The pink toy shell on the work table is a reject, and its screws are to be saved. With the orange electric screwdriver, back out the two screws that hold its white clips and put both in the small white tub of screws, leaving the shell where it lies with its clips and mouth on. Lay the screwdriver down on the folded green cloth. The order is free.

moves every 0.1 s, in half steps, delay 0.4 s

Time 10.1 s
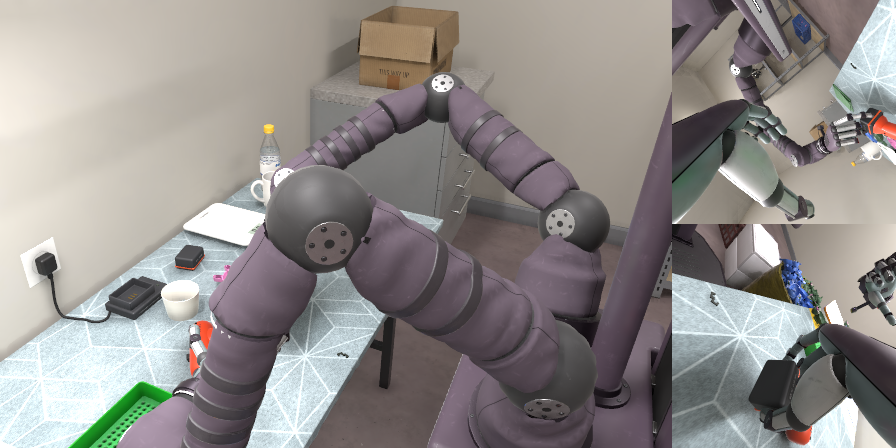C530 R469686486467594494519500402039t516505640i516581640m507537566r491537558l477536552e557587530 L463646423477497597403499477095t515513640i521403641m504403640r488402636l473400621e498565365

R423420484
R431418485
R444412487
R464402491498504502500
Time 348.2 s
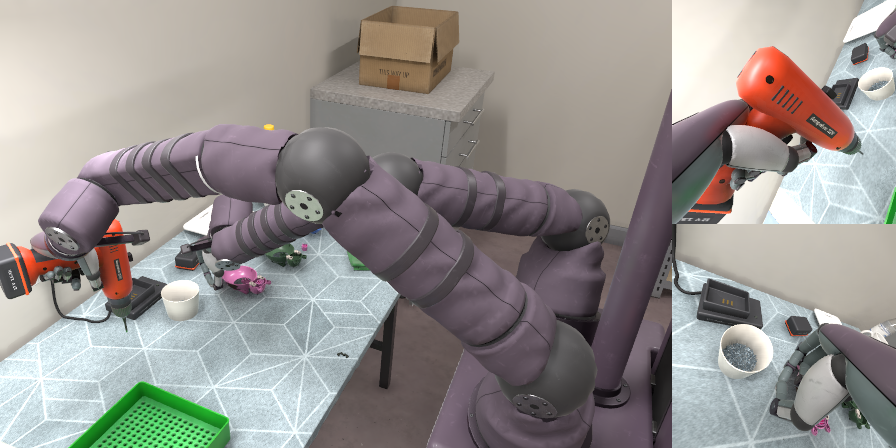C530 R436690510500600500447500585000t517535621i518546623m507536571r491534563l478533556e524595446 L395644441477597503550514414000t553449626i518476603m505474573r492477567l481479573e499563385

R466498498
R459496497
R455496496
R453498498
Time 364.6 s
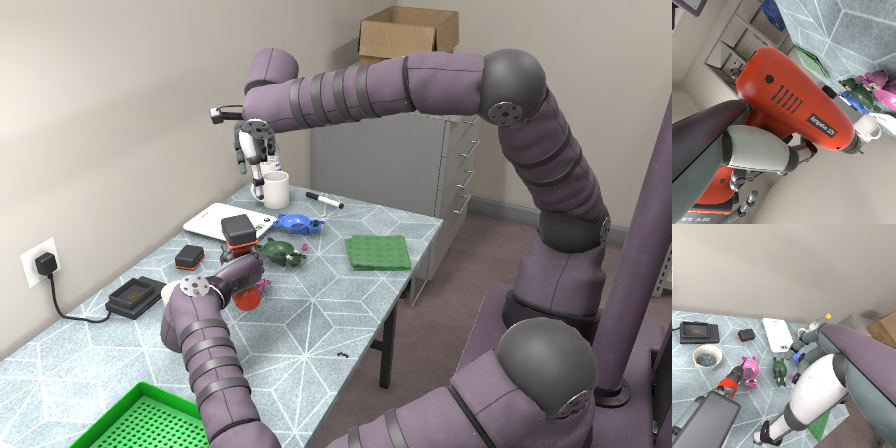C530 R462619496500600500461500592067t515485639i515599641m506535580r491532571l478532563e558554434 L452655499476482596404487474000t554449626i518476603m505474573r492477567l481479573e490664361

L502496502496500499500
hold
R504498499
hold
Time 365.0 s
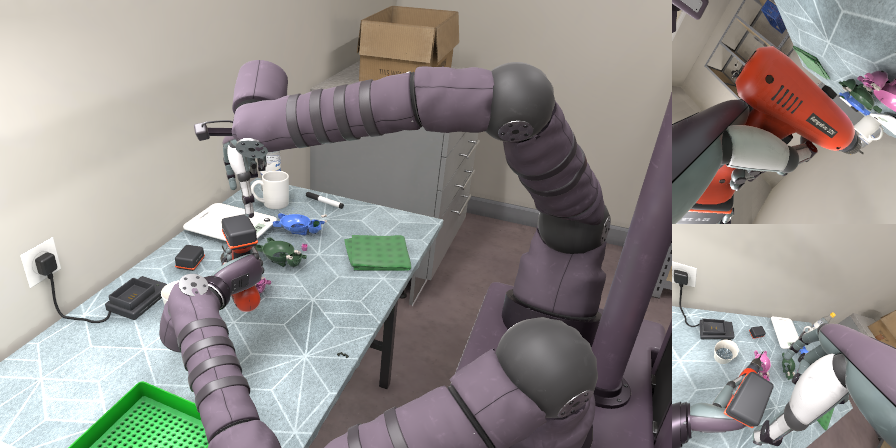C530 R459620482500600500461500592067t515485639i515599641m506535580r491532571l478532563e559557427 L453655499477483596404487475000t554449626i518476603m505474573r492477567l481479573e489664361

hold
hold
hold
hold
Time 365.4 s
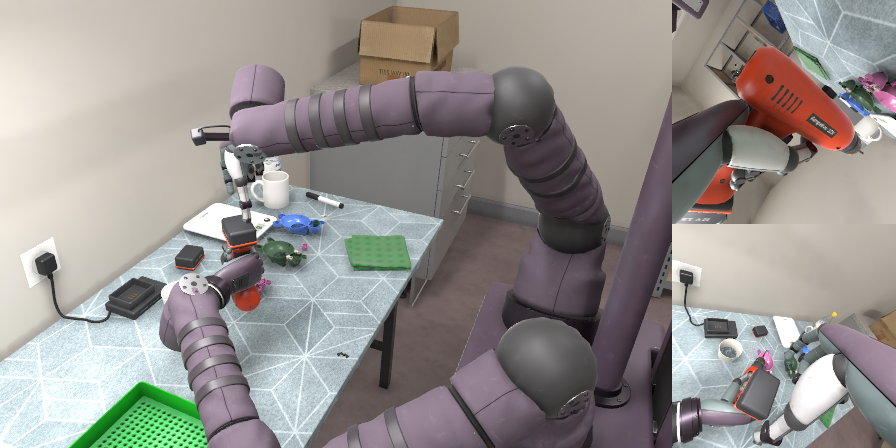C530 R459621480500600500461500592067t515485639i515599641m506535580r491532571l478532563e559557427 L453655499477483596404487475000t554449626i518476603m505474573r492477567l481479573e489663361

hold
hold
hold
hold
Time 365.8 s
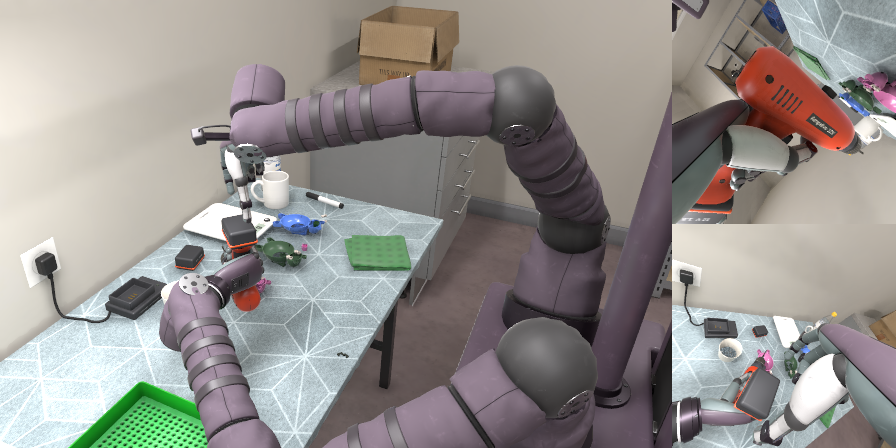C530 R459621480500600500461500592067t515485639i515599641m506535580r491532571l478532563e559557427 L453655499477483596404487475000t554449626i518476603m505474573r492477567l481479573e489663361

hold
hold
hold
hold
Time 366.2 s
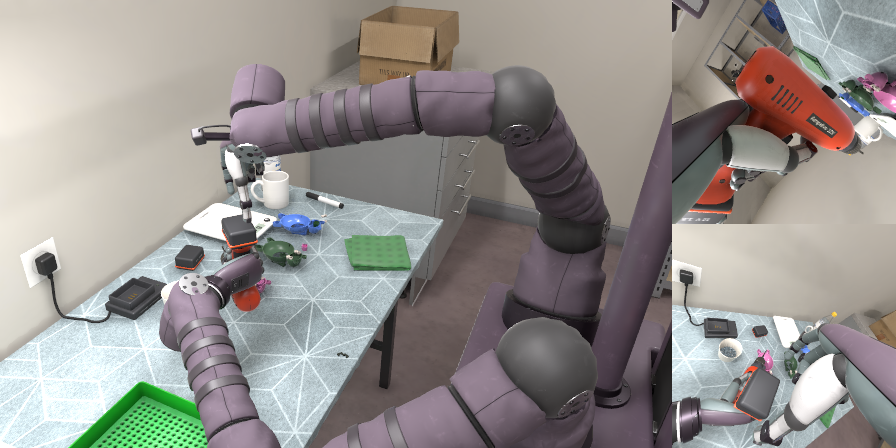C530 R459621480500600500461500592067t515485639i515599641m506535580r491532571l478532563e559557427 L453655499477483596404487475000t554449626i518476603m505474573r492477567l481479573e489663361

hold
hold
hold
hold
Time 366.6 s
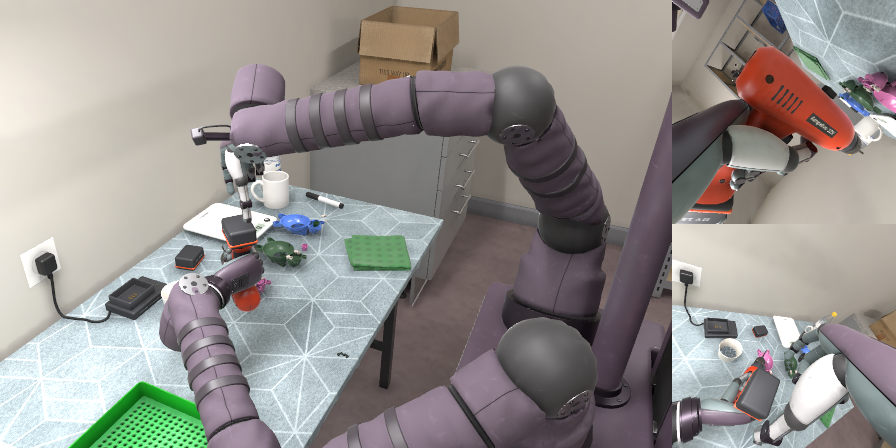C530 R459621480500600500461500592067t515485639i515599641m506535580r491532571l478532563e559557427 L453655499477483596404487475000t554449626i518476603m505474573r492477567l481479573e489663361

hold
hold
hold
hold
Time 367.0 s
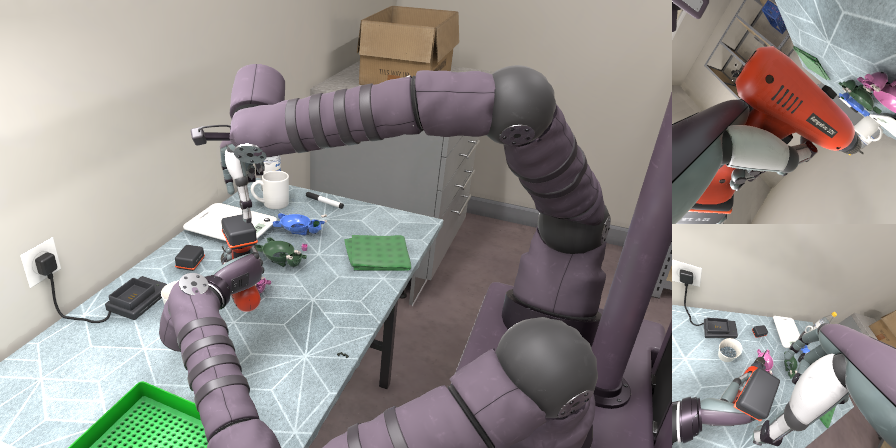C530 R459621480500600500461500592067t515485639i515599641m506535580r491532571l478532563e559557427 L453655499477483596404487475000t554449626i518476603m505474573r492477567l481479573e489663361

R502504502
R502510502
R502522502
R502532500
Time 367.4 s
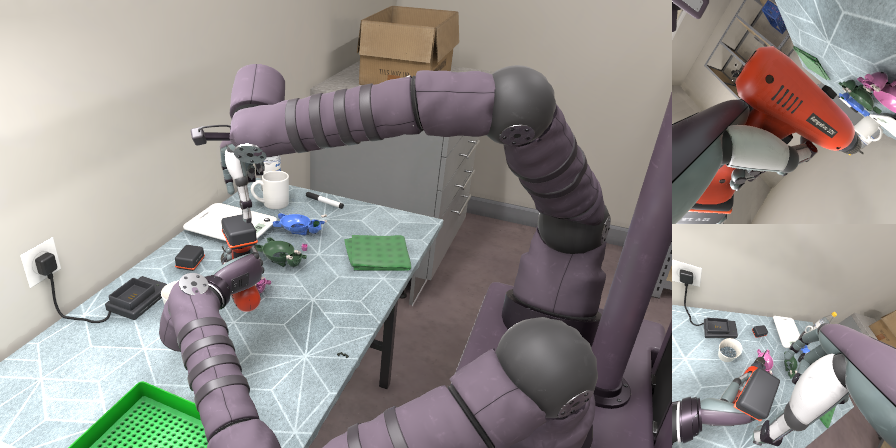C530 R459621480500600500461500592067t515485639i515599641m506535580r491532571l478532563e559557427 L453655499477483596404487475000t554449626i518476603m505474573r492477567l481479573e489663361

R502544500
R502552500
R500554500
R502550500500500500500
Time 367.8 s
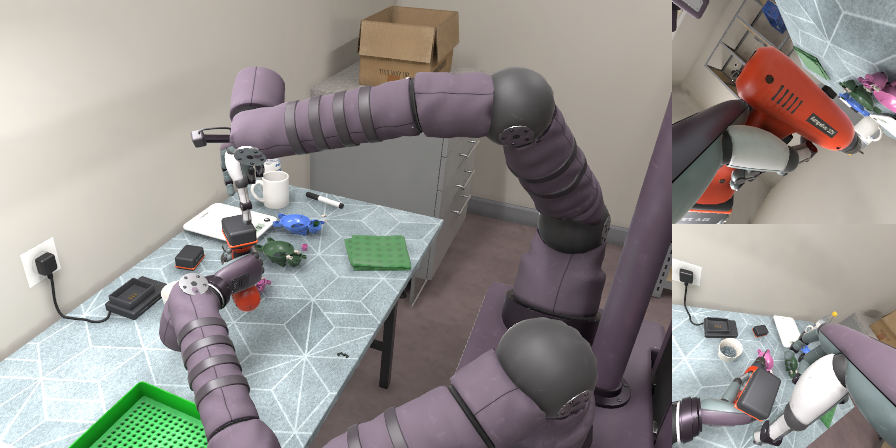C530 R459622480500600500461500592067t515485639i515599641m506535580r491532571l478532563e559558426 L453655499477483596404487475000t554449626i518476603m505474573r492477567l481479573e489663361

R500540500
R502528500
R502516502
hold
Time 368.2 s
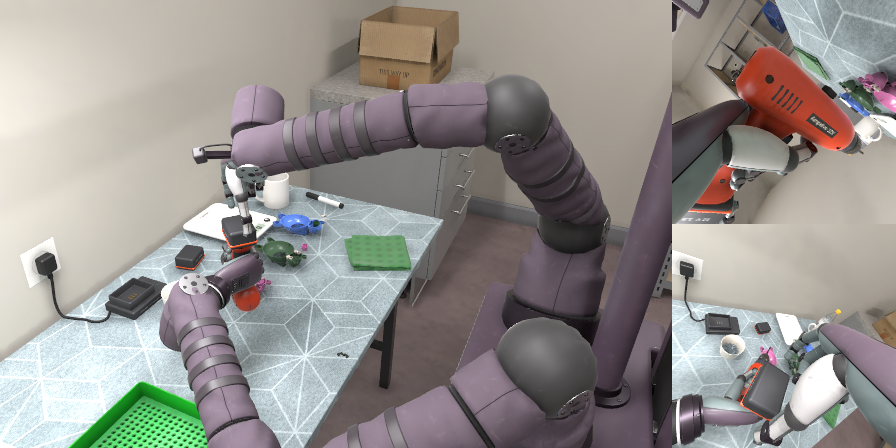C530 R459629480500600500461500592067t515485639i515599641m506535580r491532571l478532563e557560425 L453655499477483596404487475000t554449626i518476603m505474573r492477567l481479573e489663361

hold
hold
hold
hold
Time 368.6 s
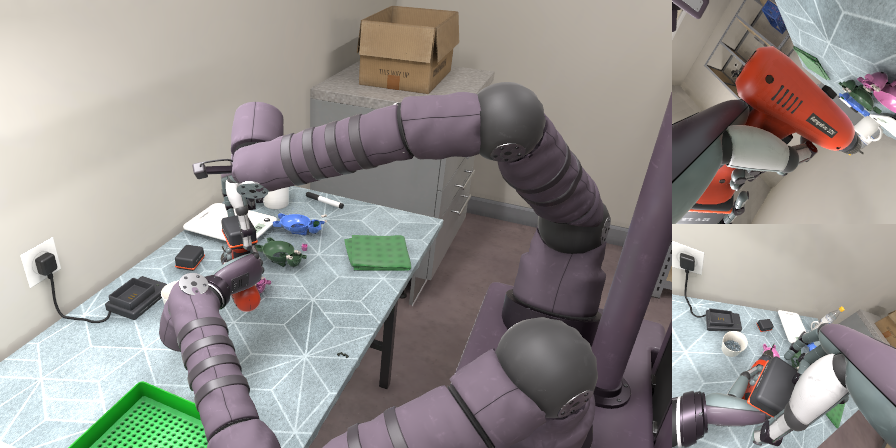C530 R458635480500600500461500592067t515485639i515599641m506535580r491532571l478532563e556562424 L453655499477483596404487475000t554449626i518476603m505474573r492477567l481479573e489663361

hold
hold
Rt500506500i500495500
hold
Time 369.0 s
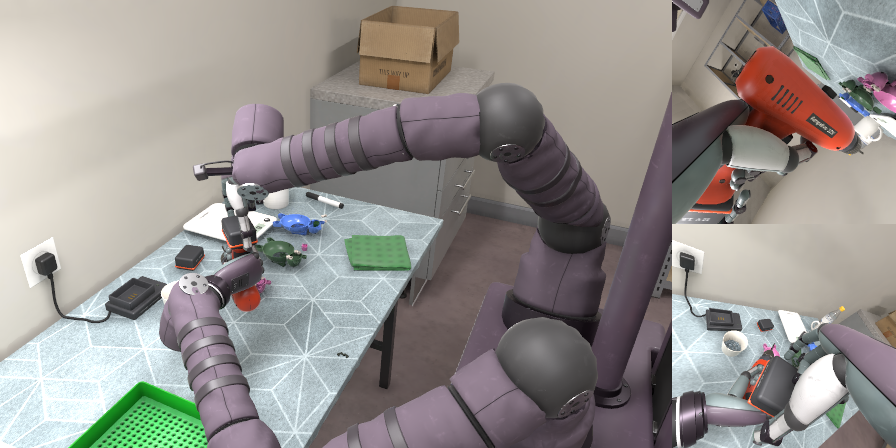C530 R458635480500600500461500592067t515485639i515599641m506535580r491532571l478532563e555562424 L453655499477483596404487475000t554449626i518476603m505474573r492477567l481479573e489663361

Rt500506500i500495500
Rt500505500i500495500
Rt500505500i500495500
Rt500505500i500495500
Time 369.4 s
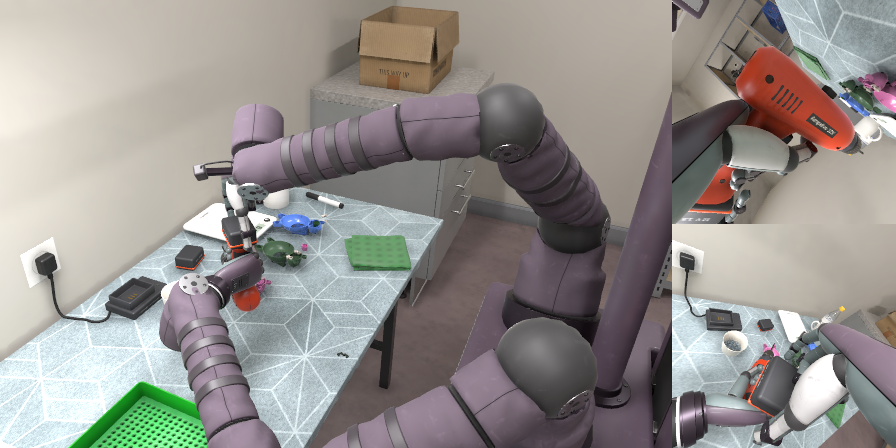C530 R458635480500600500461500592066t515486640i515598641m506535580r491532571l478532563e555562424 L453655499477483596404487475000t554449626i518476603m505474573r492477567l481479573e489663361

Rt500505500i500495500
Rt500505500i500495500
Rt500505500i500495500
Rt500504500i500495500
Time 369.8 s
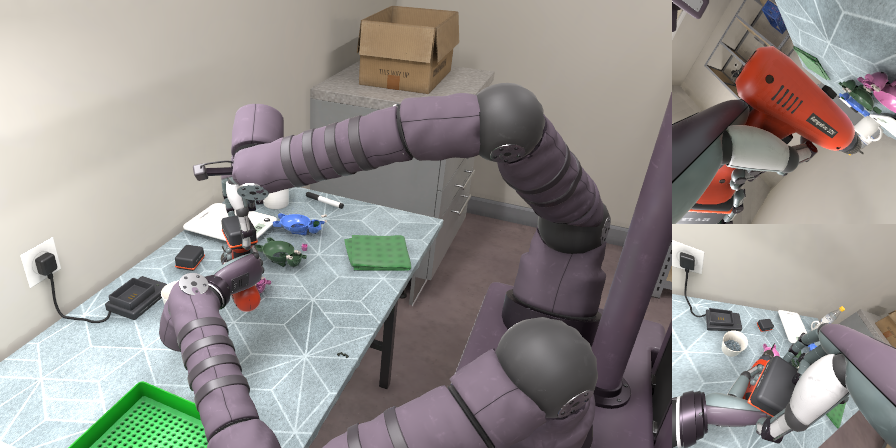C530 R458635480500600500461500592054t515494640i515591641m506535580r491532571l478532563e555562424 L453655499477483596404487475000t554449626i518476603m505474573r492477567l481479573e489663361

Rt500503500i500495500
Rt500498500i500495500
Rt500508500i500491499m500500499r500500499l500500499
Rt501524499i502476495m500500496r500500496l500500497
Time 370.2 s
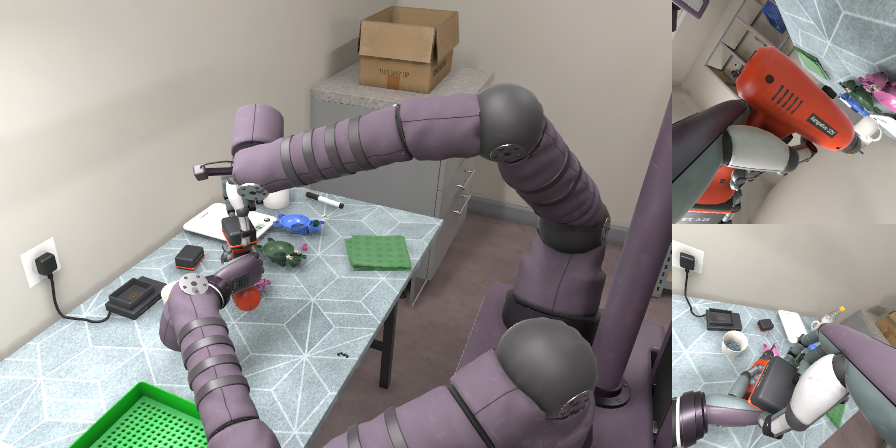C530 R458635480500600500461500592045t515500640i515585641m506535580r491532571l478532563e555562424 L453655499477483596404487475000t554449626i518476603m505474573r492477567l481479573e489663361

Rt502539495i503464489
Rt502540494i503462488m500500496r500500496l500501497 L502496502496500501500
Rt502540493i503461487m500500496r500501496l500501497
Rm500500496l500501497
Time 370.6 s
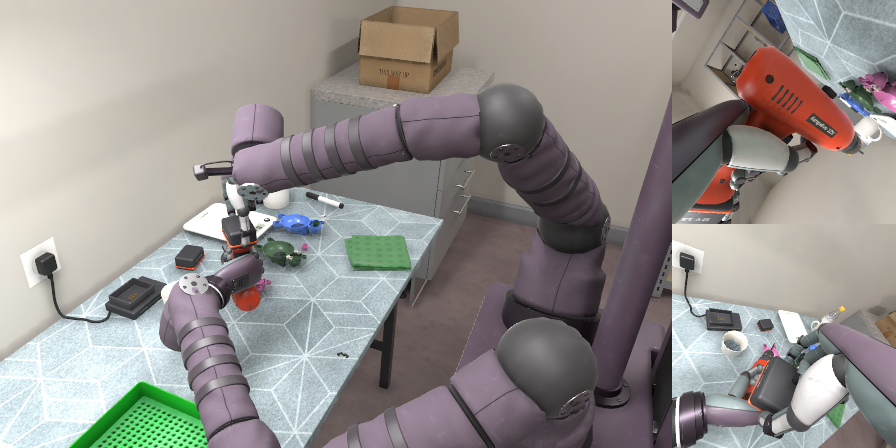C530 R458635480500600500461500592042t515501640i515581641m506535580r491532570l478532563e555562424 L453655499477483596404487475000t554449626i518476603m505474573r492477567l481479573e489663361

Ri504460487m500500496r500501497l500501497
Rm500500496r500501497l500501497
hold
Rm500501496r500501497l500501497
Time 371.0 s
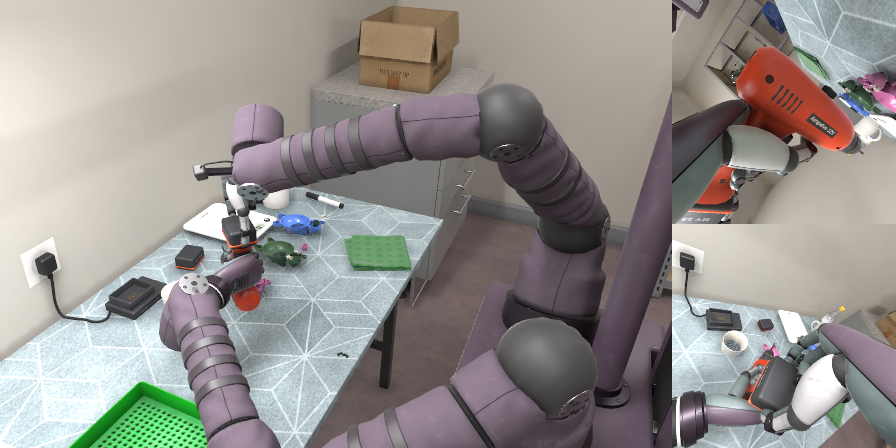C530 R458635480500600500461500592039t515504640i515580640m506535575r491533565l478533559e555562424 L453655499477484596404487475000t554449626i518476603m505474573r492477567l481479573e489663361

hold
Rm500501497r500501497
Rm500502498r500502498l499501499
hold
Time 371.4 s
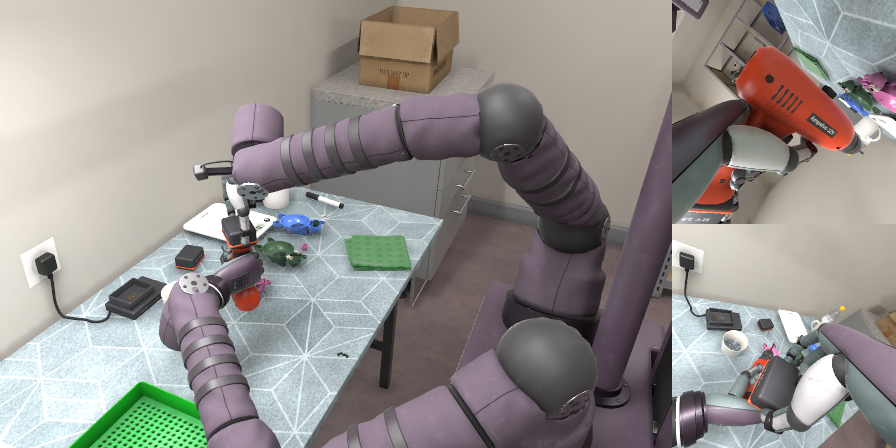C530 R458635480500600500461500592039t515504640i516580640m506535570r491534561l478534555e555562424 L452655499477484596404487475000t554449626i518476603m505474573r492477567l481479573e489663361

hold
hold
hold
hold
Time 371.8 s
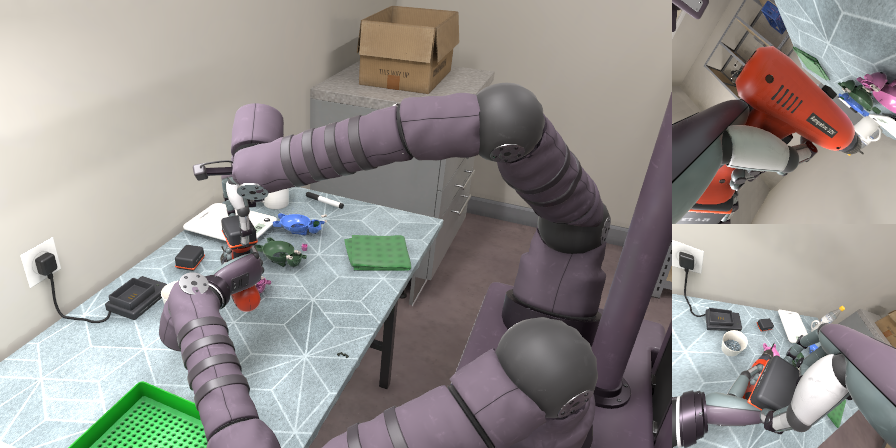C530 R458635480500600500461500592039t515504640i516580640m506537566r491536558l477535553e555562424 L452655499477484596404487475000t554449626i518476603m505474573r492477567l481479573e489663361

L504498499500500502500t506498497i500501500m501497496r500498498l501501496
Lt503499499i500501501m500499499r500499499l500500497
Lt500501500i500499500m500499501r500499501l500499500
L502496500t501502501i500497501m499497502r499498501l499498500
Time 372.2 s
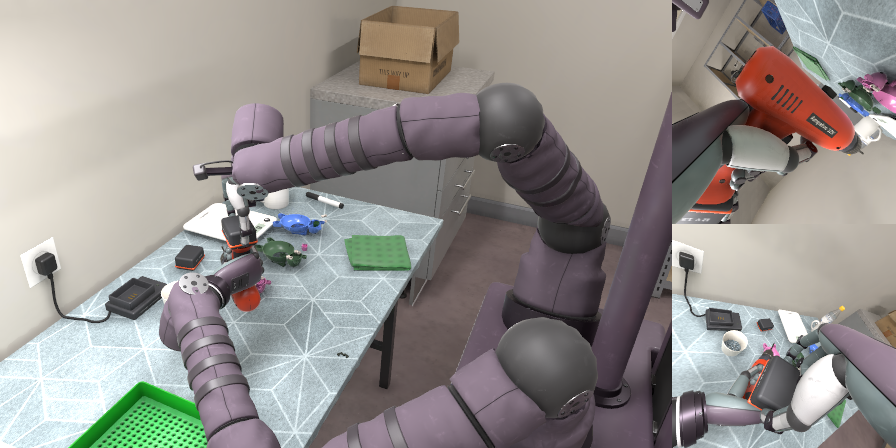C530 R458635480500600500461500592040t515504640i516580640m506538565r491537557l477536552e555562424 L452655499477484596404487475000t554449626i518476603m505474573r492477567l481479573e489663361

Lt502504502i501495502r498497501l499498500
Lt497534512i502476521m500483532r498487531l492482525
Lt480566513i503455533m500438561r496442564l491442545
Lt467572504i502444530m500416556r497417557l496410533
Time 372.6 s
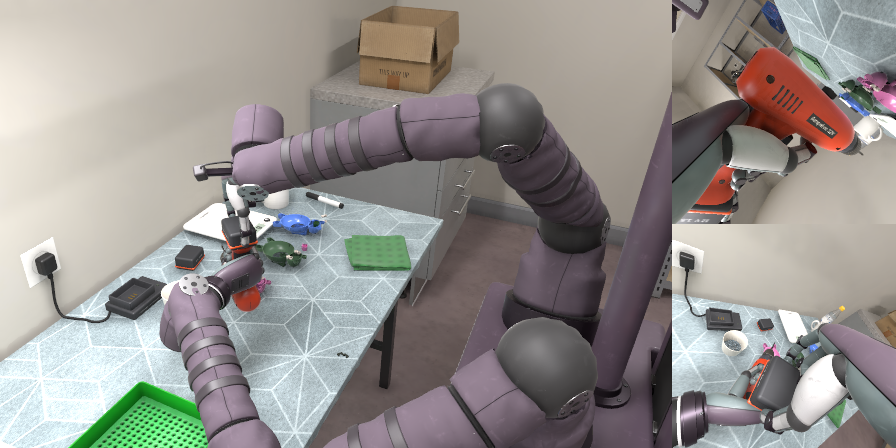C530 R458636480500600500461500592040t515504640i516580640m506538565r491537557l477536552e555562423 L453655499477483596404487475000t552449627i518477604m505475573r492478567l481479574e489663361

Lt472540498i501460514m499448528r498433531l497441518
Rt504539493 Lt484510498i500471504m499481505r500477504l502477499
Lt493494502i500484501r500499502l500502501
Li500489500m500499502r500501502l501499500
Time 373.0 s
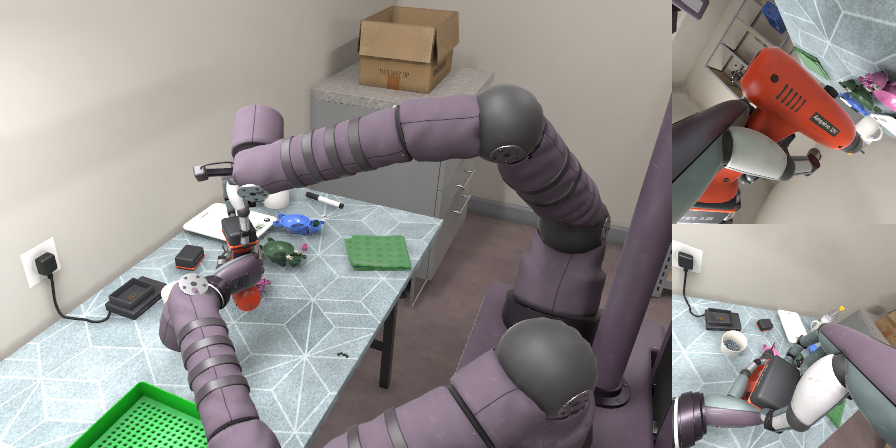C530 R458636480500600500461500592040t515505640i516580641m506538565r491537557l477536552e555562423 L453655499477483596404487475012t548482640i520453626m505457610r490464604l473460604e489663361

Lm500498501r500497501
Lt499499500l500499500
Li500499500
Lt499500499
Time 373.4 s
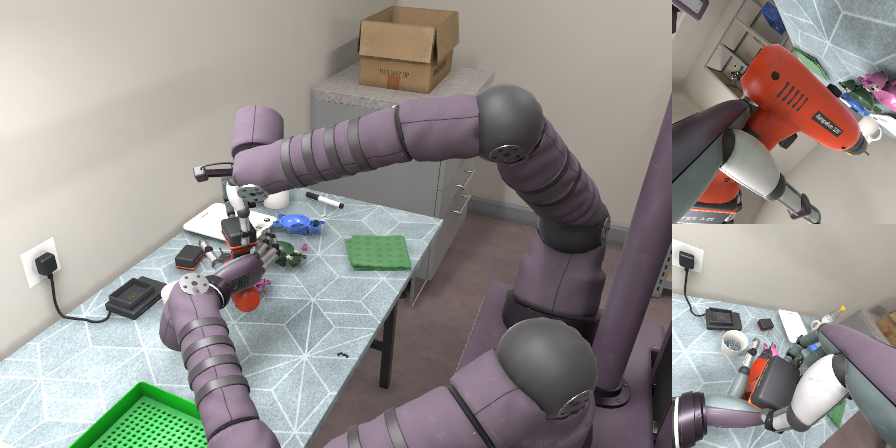C530 R458636480500600500461500592040t515505640i516581641m506538565r491537557l477536552e555562424 L453655499477483596404486475102t518520639i521404641m504402639r488402635l472399621e489663361

hold
Rt505539493
hold
Lt500501500
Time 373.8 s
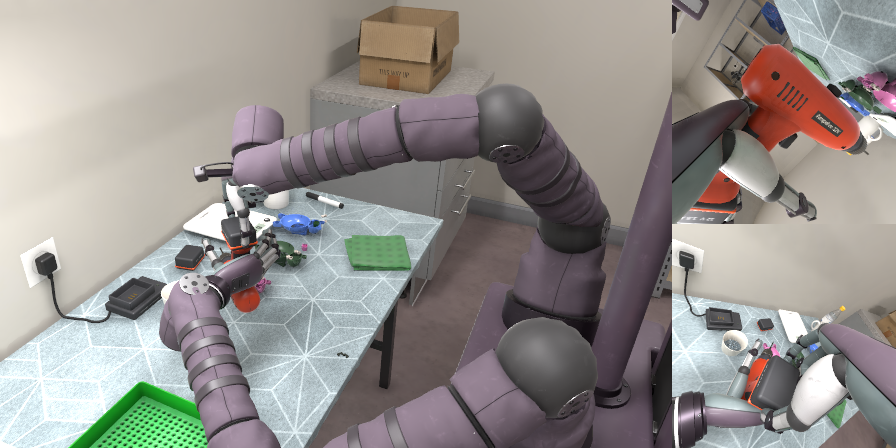C530 R458636480500600500461500592040t515505640i516581641m506538565r491537557l477536552e555562424 L453655499477483596404486475101t516516640i521400641m504400640r488399636l472397621e489663361

hold
hold
hold
hold
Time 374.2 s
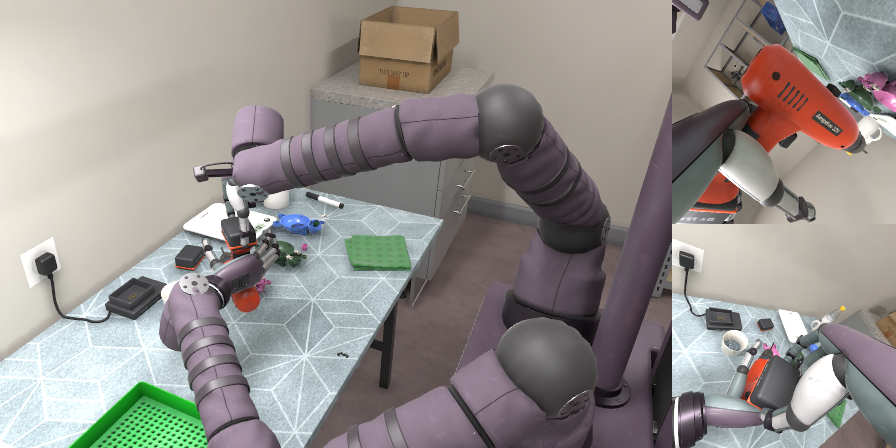C530 R458636480500600500461500592040t517504640i516580641m506538565r491537557l477536552e555562424 L453655499477483596404486475101t515516639i521400641m504400640r488399636l472397621e489663361

hold
hold
hold
hold
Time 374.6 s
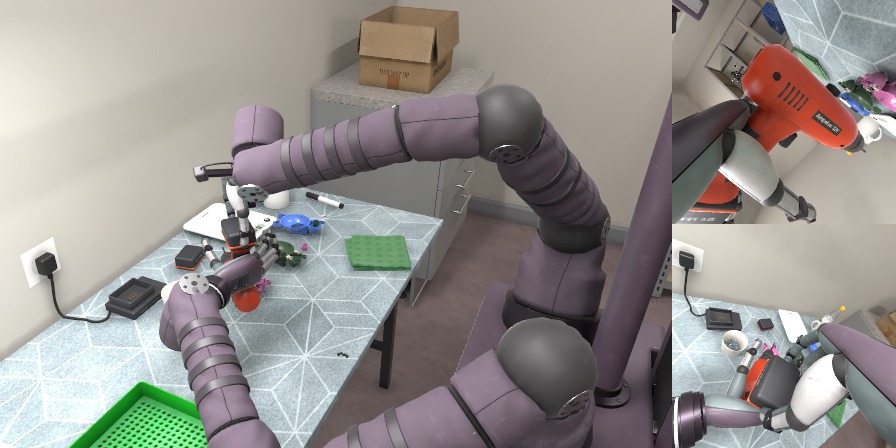C530 R458636480500600500461500592040t517504640i516580641m506538565r491537557l477536552e555562424 L453655499477483596404486475102t515517639i521400641m504400640r488399636l472397621e489663361

hold
hold
hold
hold
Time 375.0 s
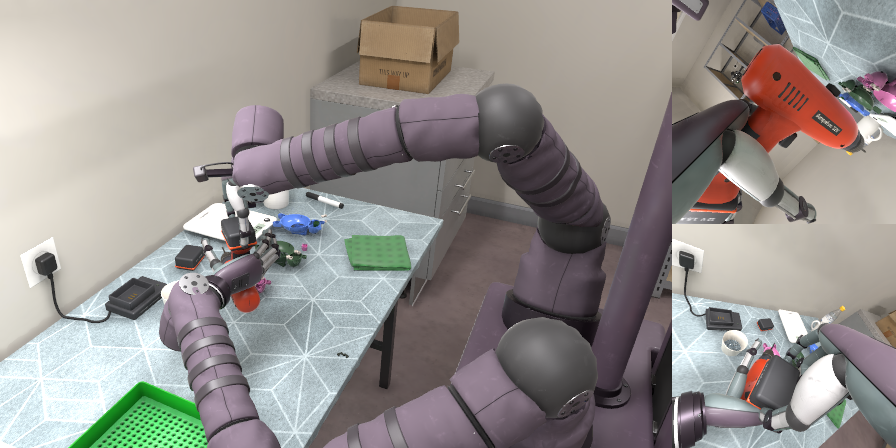C530 R458636480500600500461500592040t517504640i516580641m506538565r491537557l477536552e555562424 L453655499477483596404486475102t515517639i521400641m504400640r488399636l472397621e489663361

hold
hold
hold
hold
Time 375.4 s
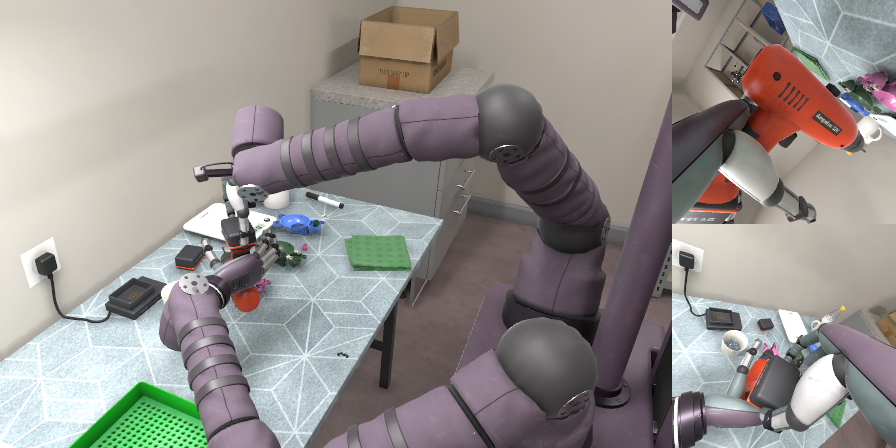C530 R458636480500600500461500592040t517504640i516580641m506538565r491537557l477536552e555562424 L453655499477483596404486475102t515517639i521400641m504400640r488399636l472397621e489663361

hold
hold
hold
hold
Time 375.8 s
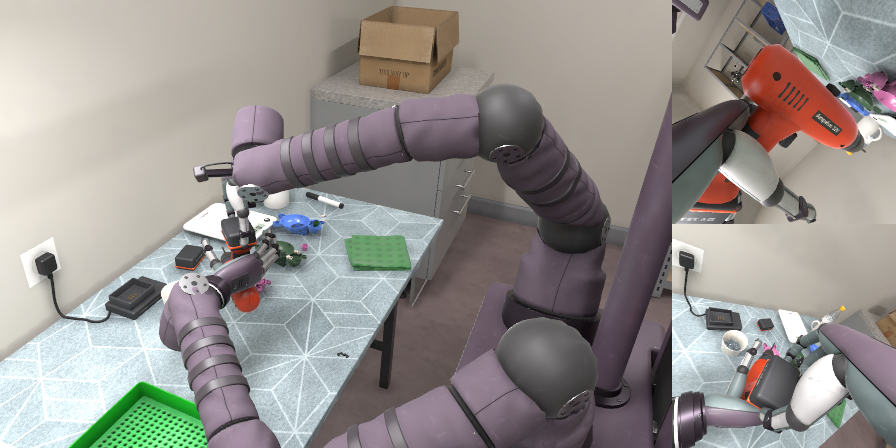C530 R458636480500600500461500592040t517504640i516580641m506538565r491537557l477536552e555562424 L453655499477483596404486475102t515517639i521400641m504400640r488399636l472397621e489663361

hold
hold
hold
hold
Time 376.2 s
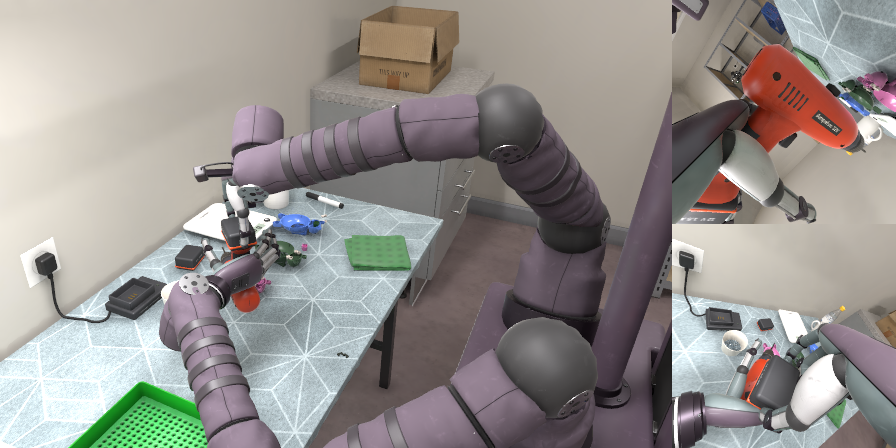C530 R458636480500600500461500592040t517504640i516580641m506538565r491537557l477536552e555562424 L453655499477483596404486475102t515517639i521400641m504400640r488399636l472397621e489663361

hold
hold
Rt502539493
hold
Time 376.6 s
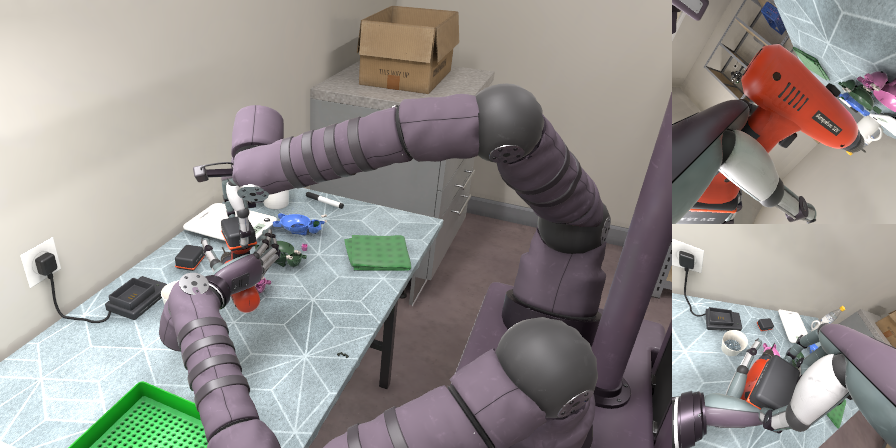C530 R458636480500600500461500592040t517504640i516580641m506538565r491537557l477536552e555562424 L453655499477483596404486475102t515517639i521400641m504400640r488399636l472397621e489663361

hold
hold
hold
hold
